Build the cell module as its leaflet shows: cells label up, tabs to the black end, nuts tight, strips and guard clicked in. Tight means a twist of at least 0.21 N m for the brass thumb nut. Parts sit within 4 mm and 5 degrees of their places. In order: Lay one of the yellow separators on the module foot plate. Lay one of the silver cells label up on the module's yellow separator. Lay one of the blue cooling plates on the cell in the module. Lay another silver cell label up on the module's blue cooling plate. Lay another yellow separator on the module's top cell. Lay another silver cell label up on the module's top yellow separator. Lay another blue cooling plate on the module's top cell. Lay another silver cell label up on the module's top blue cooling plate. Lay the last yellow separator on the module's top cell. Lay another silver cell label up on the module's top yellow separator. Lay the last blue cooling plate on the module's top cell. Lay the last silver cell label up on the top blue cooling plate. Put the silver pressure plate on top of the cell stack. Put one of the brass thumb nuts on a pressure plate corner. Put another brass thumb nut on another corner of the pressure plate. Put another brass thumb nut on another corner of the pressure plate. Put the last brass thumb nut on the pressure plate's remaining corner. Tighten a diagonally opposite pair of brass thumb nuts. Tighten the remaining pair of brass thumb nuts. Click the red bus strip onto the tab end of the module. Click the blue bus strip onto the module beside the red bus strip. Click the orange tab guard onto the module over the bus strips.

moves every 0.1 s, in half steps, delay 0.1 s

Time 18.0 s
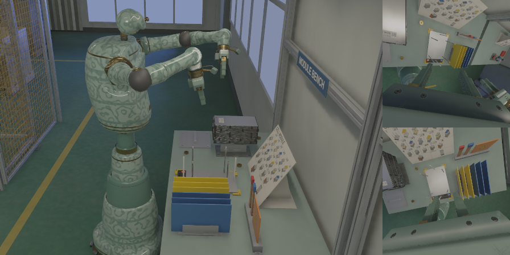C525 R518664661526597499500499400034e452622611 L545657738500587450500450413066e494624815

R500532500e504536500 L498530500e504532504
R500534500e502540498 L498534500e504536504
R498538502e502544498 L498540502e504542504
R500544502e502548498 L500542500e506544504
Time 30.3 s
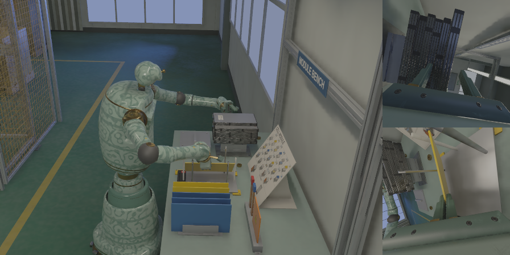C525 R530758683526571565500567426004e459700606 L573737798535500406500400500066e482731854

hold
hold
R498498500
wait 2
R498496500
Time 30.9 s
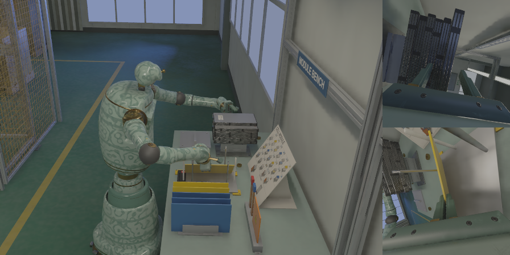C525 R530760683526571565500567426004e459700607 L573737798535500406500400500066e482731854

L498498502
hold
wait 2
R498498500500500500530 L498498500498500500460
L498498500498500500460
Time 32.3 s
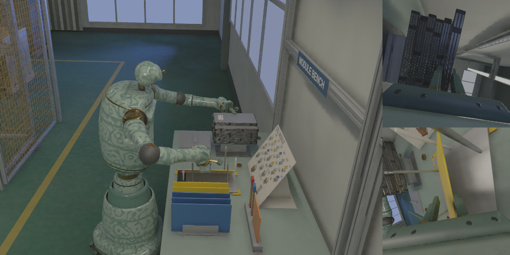C525 R530766680526575561500563422034e460701607 L573737798535502406501400498020e482730854

R498552476486500499500 L479442489512500499500
R497552480486500499500 L465430482518502499500
R495546478488502501500 L454424475526502498500
R496530474492502501500 L450428467528502498500
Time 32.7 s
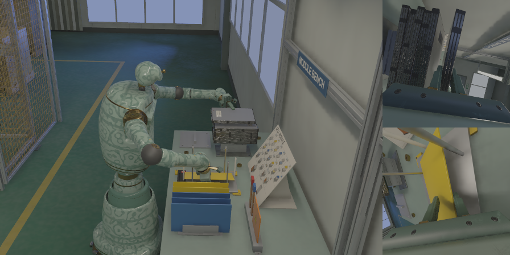C525 R530777675526581553500555416034e462702608 L567725794535522409501403477020e478719862

R496516474494500500500 L449438451524502498500
R498506476 L448454431518502497500
R497492478 L449468417514504499500
R497474480 L452480411510504501500
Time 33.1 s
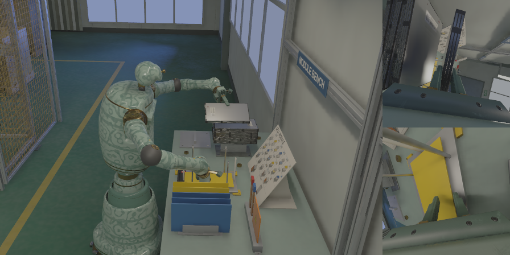C525 R530779670526582551500553415034e460702607 L557716780536540416501410457020e478709865

R499450482 L456486409508504499500
R499424486 L456488407508504499500
R499406490 L454486407508504501500
R496398494 L454486407508504501500
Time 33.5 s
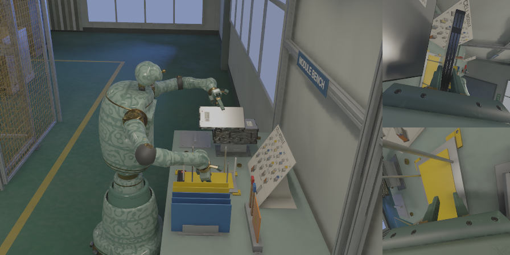C525 R530764666527582551500553415034e454699605 L548715759535550421500415447020e485703859

R495396488 L456488407508504501500
R494400474496500502500 L456488407508502501500e548470445
R489418451488500501500 L456486405508502501500e548466437
R481444423480500501500 L458484405508504501500e549470425
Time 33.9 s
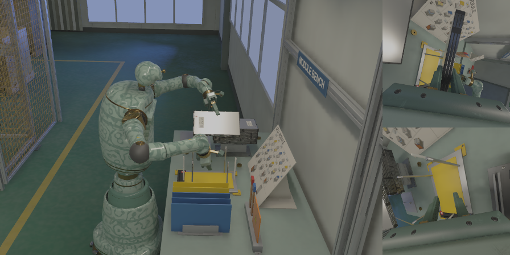C525 R529743660527584547500549413034e448696603 L540714739535558427501422438020e497696846

R476470402474500500500 L464488403506504500500e545472419
R475490394472500502500 L472488402504502498500e540470412
R475500392470500502500 L476488400504502498500e536478404
R475502392468500502500 L482488401502504500500e528480402
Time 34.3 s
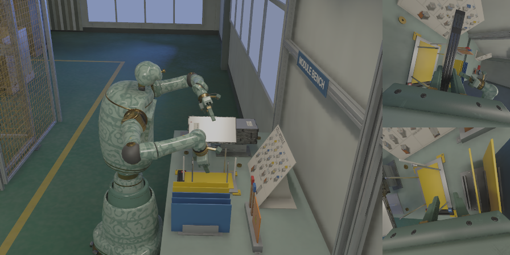C525 R524740637527592529500530405034e440698602 L534714717535565432500427431020e506688826

R475502390468500502500 L486498405500502500500e520488407
R475500390468500502500 L490514413500500500500e516502413
R475500398472500500500 L493536429500502500500e513524431
R480500412476500500500 L497558452e509538454
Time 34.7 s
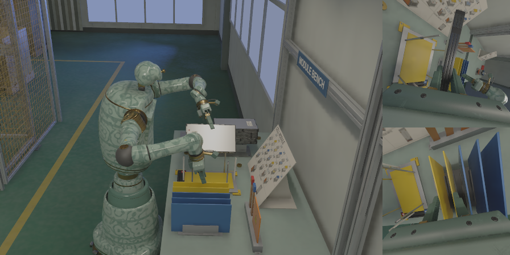C525 R519740614527596508500509400034e434701602 L532719698535567435500430428020e510688807

R486500439480500501500 L498566474e506544476
R492500473 L497564490e505546492
L496546498e502538498
L498518500e502520502
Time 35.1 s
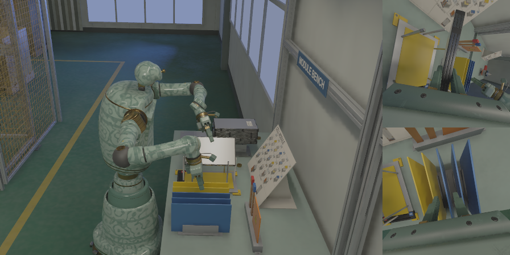C525 R518740606527596500500500400034e432701602 L532733694534567434500430428020e511696803

hold
hold
L498490502496500500500
hold
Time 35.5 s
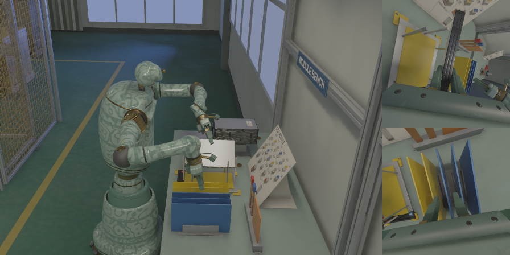C525 R518740606526596500500500400034e432702602 L532734694534567434500430428020e511696803

hold
L498492502494500500500
R498500502 L498496502
R498514502 L498520500492500499500
R498532502 L496544498492498499500
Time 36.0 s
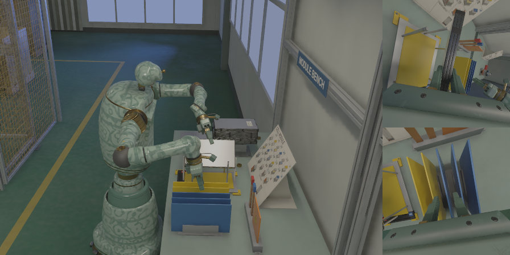C525 R518741606527596500500500400034e432702602 L532735694534566434499430429020e511699803

R498540500 L496560498
R498542500500500500500 L496564494
R498540500 L496564494e495544492
R498536502 L496558494
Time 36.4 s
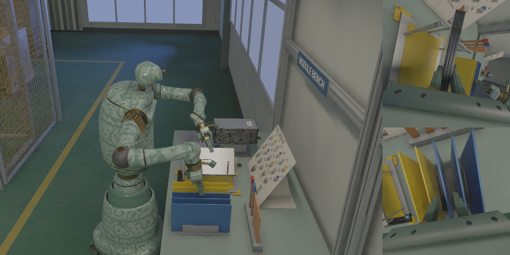C525 R518750606526597500500500400034e431702602 L532750692535565433500428430020e511709801

R498520502 L496544494
L496530494
L496510498
L496498502
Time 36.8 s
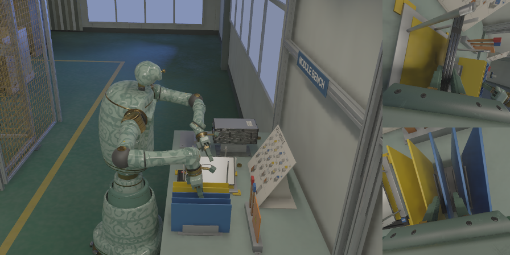C525 R518754606526597500500500400034e431702602 L532760690535566433500429430020e510715799

hold
L498492502494500500500
hold
hold
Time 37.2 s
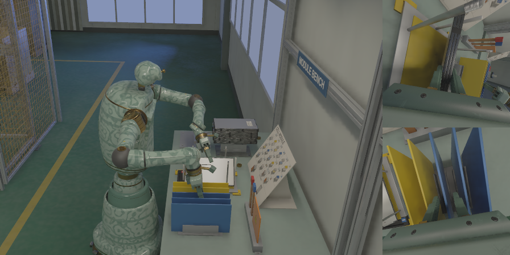C525 R518754606526597500500500400034e431702602 L532760691535565433500428430020e510715800

hold
hold
L496490500
hold
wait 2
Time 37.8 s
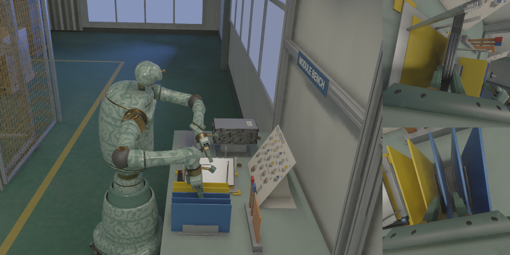C525 R518754606526597500500500400034e431702602 L532760690535565433500428430020e510715800

R498498500500500500466 L498496500500500500540
L498496500500500500540
L498496502498500500536
R498500502
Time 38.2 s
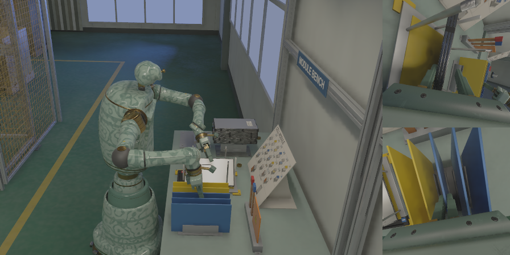C525 R518754606526597500500500400005e431702602 L532759690535566433500429430061e510714799

hold
hold
L498512502504500500500
L500534506510500501500
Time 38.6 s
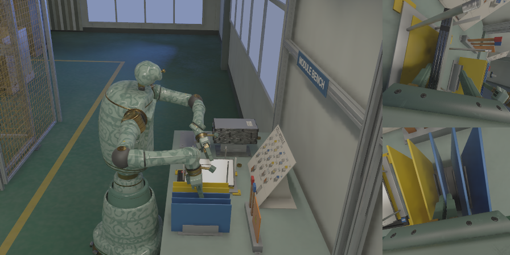C525 R518754606526597500500500400005e431702602 L532760691535565433500428430066e510715799

R498484500 L499550510514500499500e501502486
R498458500 L497556512518500499500
R500426500 L497550514516500499500
R496406502 L497540518512500499500
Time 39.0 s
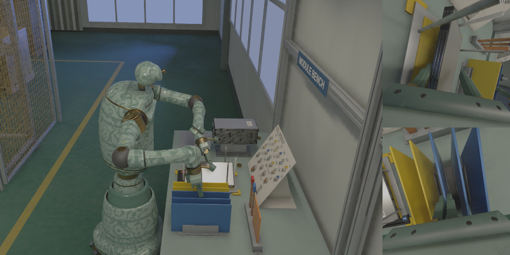C525 R518749606525597500500500400005e432702602 L532771693535573441500437422066e510716797

R494394502 L498528524510500501500
R494388502 L498512526
R492386503 L498496524
R492386505 L499482522
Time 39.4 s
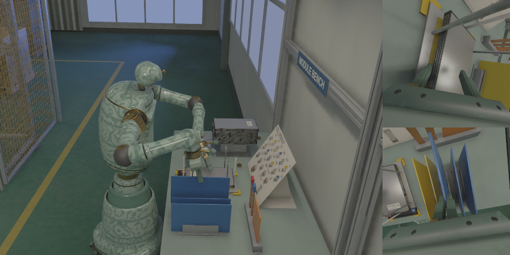C525 R516727606525597500500500400005e435698602 L532777698535576445500442419066e510717799

R494404530510500497500 L499466520
R499436572528500496500 L497446516e507460516
R514462599538500496500 L499424512e507444514
R533478606538500498500 L499406510e505434514
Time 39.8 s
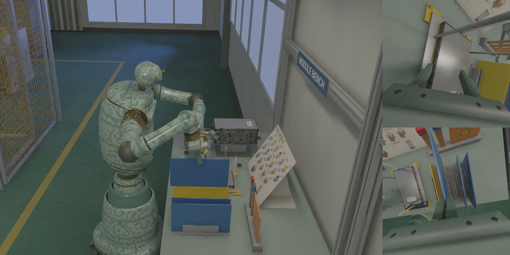C525 R516711616526595514500514401005e440695602 L532767702535576445500441419066e511709804

R545486605536500500500 L501398510e503432514
R547488603534500500500e538480506 L505396512e501432518
R543492605534498498500e534482508 L519404523502504504500
R535494609532498498500 L536416538503506508500
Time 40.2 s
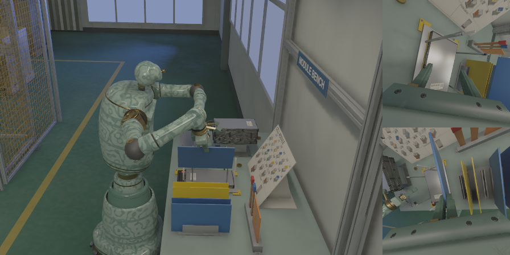C525 R525709639526588539500541409005e448691604 L533745704534576445500442419066e511694808

R525502610530500500500 L553436554503508512500
R515508609526500500500 L566458562505510516500
R507520603524498500500 L572474567505512518500
R502538592520498499500 L572478569505512516500
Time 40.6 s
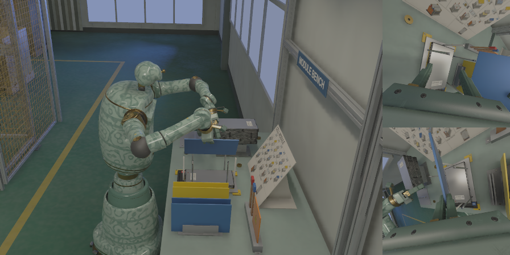C525 R530711663527578557500559419005e453692605 L546733716523581446500444417066e509690816

R501556570514500499500 L574480569505512516500
R499570544510498501500 L574482569507512516500
R499574522506498500500 L570488565507510514500
R497572512 L562498562505510512500
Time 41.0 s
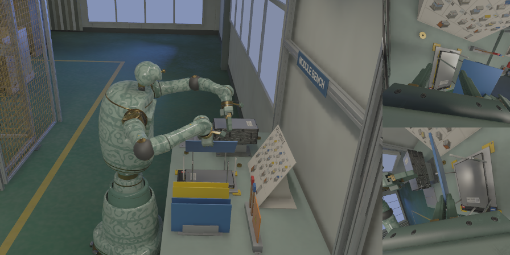C525 R531726676526572564500566425005e454696605 L562729732507585448500447415066e510689813

R498546506 L547518555503506508500
R496516502 L529540544502502504500
L515542539
R498496500 L506526538502500498500
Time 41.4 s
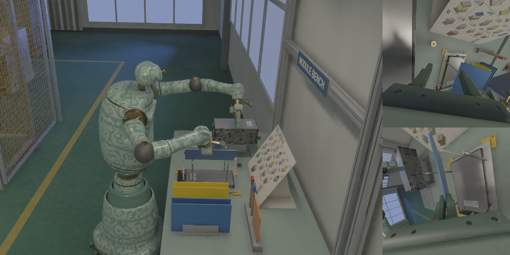C525 R531735677526572564500566425005e454698605 L571735743499586449500449414066e510692811

L501508540
L499502542
R498496500504500500500 L499502544
L499502544
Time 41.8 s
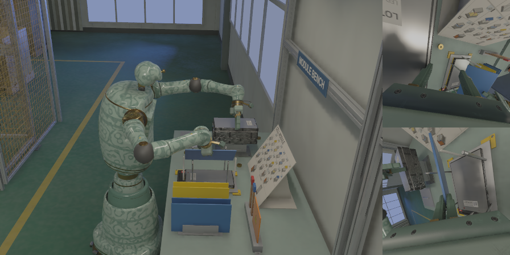C525 R531735677526572564500566425005e454698605 L571737751500586449499449414065e509693818

L500498530
L500490506
L500474494
L498454504498498498500
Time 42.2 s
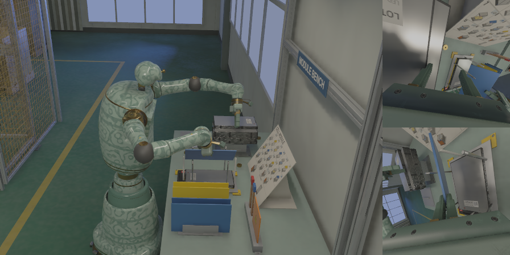C525 R531735677526572565500567426005e454698605 L572736755500586449500449414066e509691819

L496454532490496495500
L498472566481492491500
L498486586475488488500
L498492592471486488500
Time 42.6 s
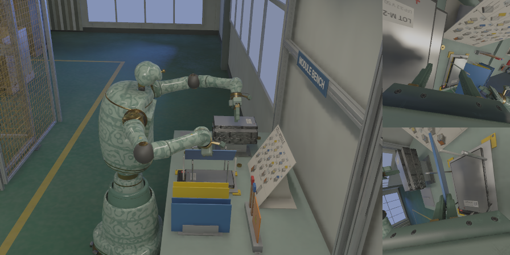C525 R531735677526572565500567426005e454698605 L571728765507581441501441419066e503693835

L498494594471486488500
L498496594471488488500
L498494594471488488500
L498494594471486488500
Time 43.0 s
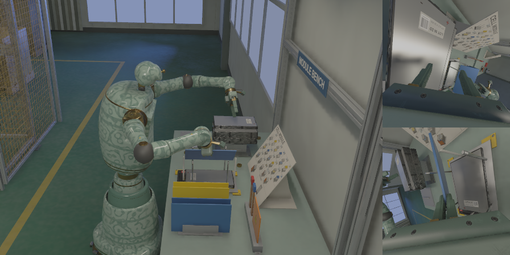C525 R531735677526572565500567426005e454698605 L571727785521565427502425434066e491702854

L498500590469486488500
L497508584465488490500
L498526566460492491500
L499546540454494495500
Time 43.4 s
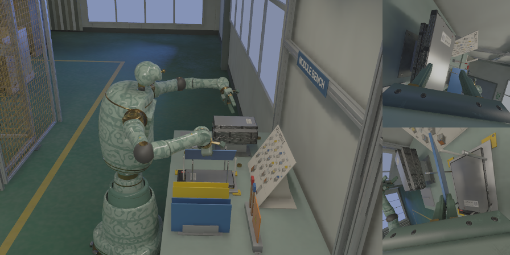C525 R531735677526572565500567426005e454698605 L571728805533542416500411455066e480711863

L501556520452498499500
L501554510456500501500
L500540504468500500500
L498518500
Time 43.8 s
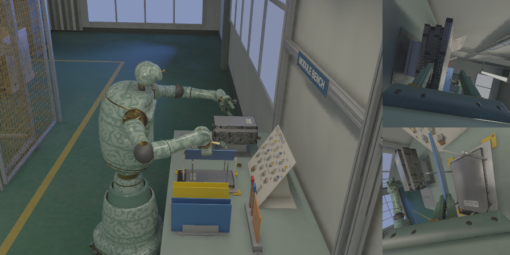C525 R531735677526572565500567426005e454698605 L571740809535513407500401486066e479724859

hold
hold
hold
hold
L498500500
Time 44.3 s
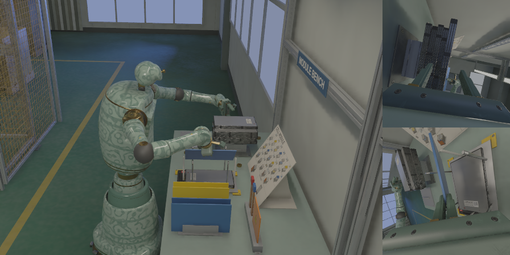C525 R531735677526572565500567426005e454698605 L571741809535510407499401490066e479725859

L500500500
L500500500
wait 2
R498516506502502498500e500496500 L503500484496500500500
R497536512 L508502468492500501500
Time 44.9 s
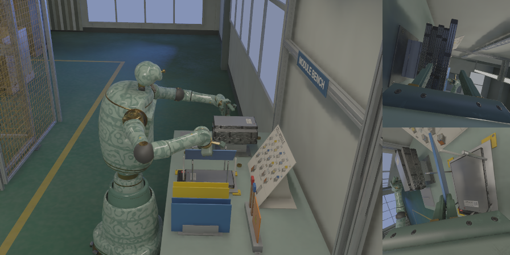C525 R531735677526572565500567426005e454697605 L571741809536509407499401490066e480725858

R499546514 L508502462490502501500
R499550516 L508500464490502499500
R497546516 L510502465490502499500
R495540514 L510502467492500499500
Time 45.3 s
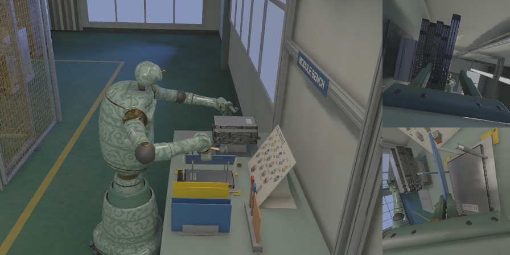C525 R531747681527571564500567426005e456699605 L574742801534502406500400497066e484729853

R497530510 L505500480496500500500
R497520508 L498498494
R496510506
hold
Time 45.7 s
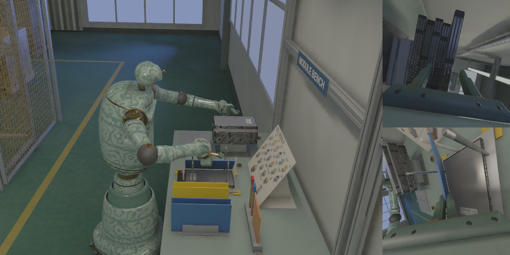C525 R531753683527571565500567426005e458701606 L575742797534500406500400500066e485730852

hold
hold
R500496500500500500529 L498498500500500500460
L498498500500500500460
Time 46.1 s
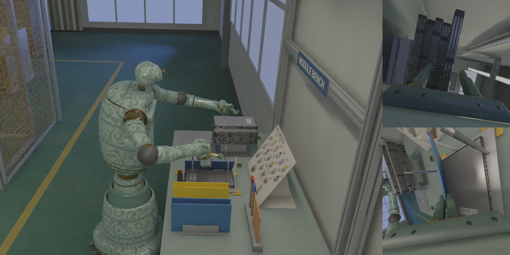C525 R531753683527572564500567425026e458701606 L575742797534500406500400500060e484730852

L500500500500500500460
L500500500500500500471
hold
R498500502
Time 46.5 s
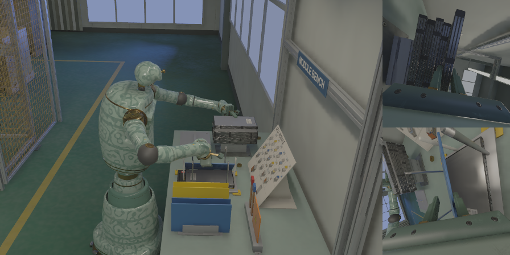C525 R531753683527572564500567426034e458701606 L575743797534500406500400500020e485730852

R498512496498500500500
R497532484492500499500
R498546476488500499500 L496484500502500500500
R498552474486500499500 L492462497506500498500
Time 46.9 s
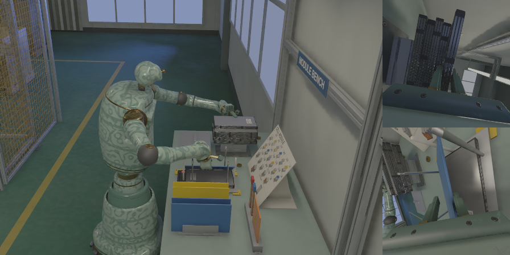C525 R531760680527575561500563422034e458702606 L575742797534501406500400499020e484729852

R498554476486500499500 L481442491514500499500
R495556480486500501500 L465428484520502499500
R495546480486500501500 L455420479526504498500
R496532476 L453420477528506496500
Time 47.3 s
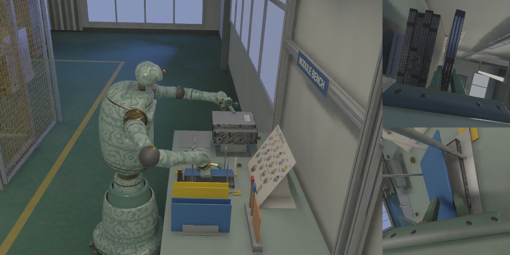C525 R531772675527581553500555416034e459704607 L569730794534522409501403477020e479718861

R498518474496500500500 L455426477530512494500e493434520
R498510476 L457432479533516490500e506440506
R497494480 L463436482535520488500e508446499
R497472480 L465442484535524486500e515446491
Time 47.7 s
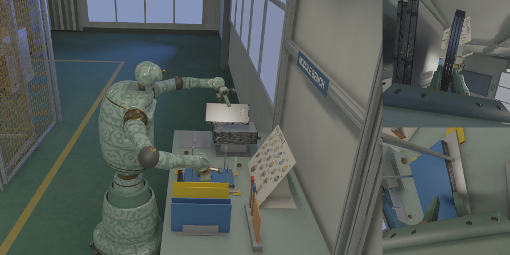C525 R531774670527582551500553415034e458704606 L560718790526548416491415448020e480704863

R497448480 L467444484537526486500e521444483
R497422486 L469446484537526486500e524444477
R497402490 L469446484537528486500e520444475
R497394488498500500500 L469446484537528486500e516440473
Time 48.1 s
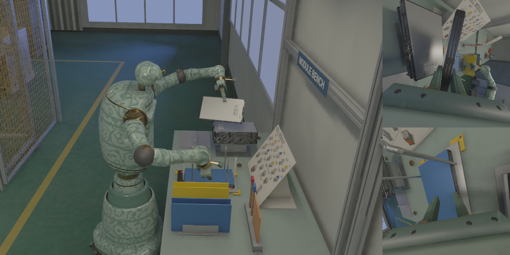C525 R531758666527582551500553415034e453700604 L553708787515573433470439427020e485690858

R492398475492500499500 L471448486535526486500e518440469
R485406455484500501500e488494499 L475450486533522488500e512444471
R476422434474500502500e476484494 L483462491523516491500e506460476
R468442414464500502500e472480496 L490476495e499482490
